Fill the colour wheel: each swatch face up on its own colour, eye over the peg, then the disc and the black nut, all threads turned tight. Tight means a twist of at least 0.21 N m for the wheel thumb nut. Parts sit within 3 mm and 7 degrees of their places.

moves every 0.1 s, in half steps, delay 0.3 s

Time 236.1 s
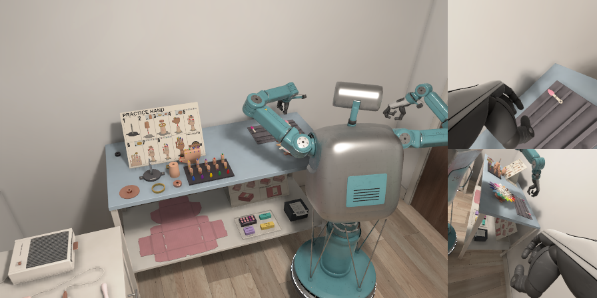C536 R726764679500600500411500546007t518531606i518564608m507543574e779752617 L577771713499600499522500402007t518469606i518437608m507456574e529719639

L422536507500570500500
L432536506500572500500
L441534506502574501500
L452536507502574501500
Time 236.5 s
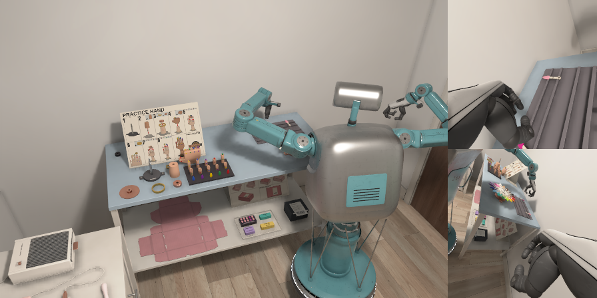C536 R726764679500600500411500546007t518531606i518564608m507543574e779752617 L557779715500600499470499405007t518469606i518437608m507456574e517732628

L461536505500574500500
L474542502500564500500e531520554
L484548501502552501500e529520549
L490542502502532501500e521518533
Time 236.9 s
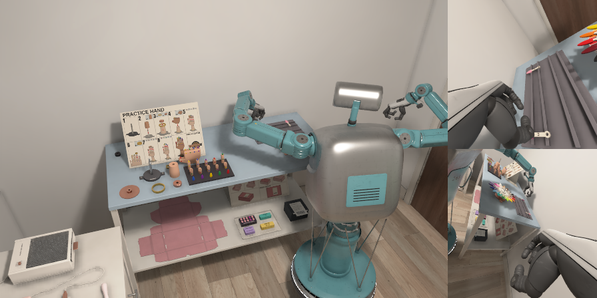C536 R726764679500600500411500546007t518531606i518564608m507543574e779752617 L544786717500600500426500433007t518469606i518437608m507456574e518739632

L497532501499512502500
L498518499
hold
L500502500
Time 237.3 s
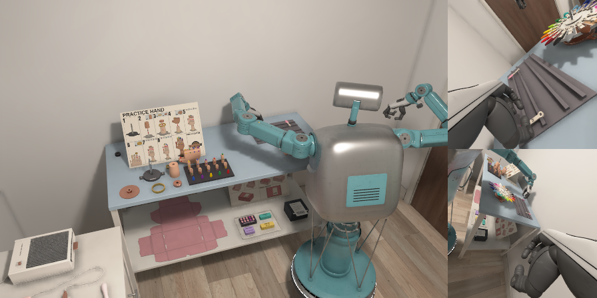C536 R726764679500600500411500546007t518531606i518564608m507543574e779752617 L540795717501600501406501465007t518469606i518437608m507456574e523744642

hold
hold
hold
hold
L498510499501498498500
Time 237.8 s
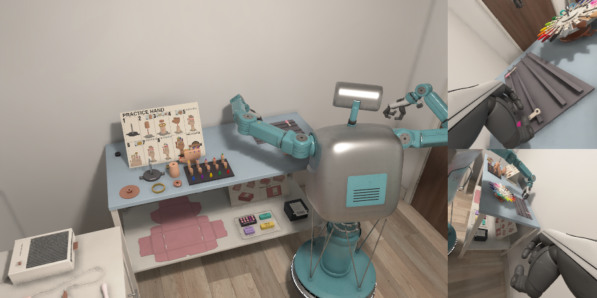C536 R726764679500600500411500546007t518531606i518564608m507543574e779752617 L540798717500600500406500465007t518469606i518437608m507456574e524745642

L497518496501494498500
L497522496
L498518499
L502510501
hold
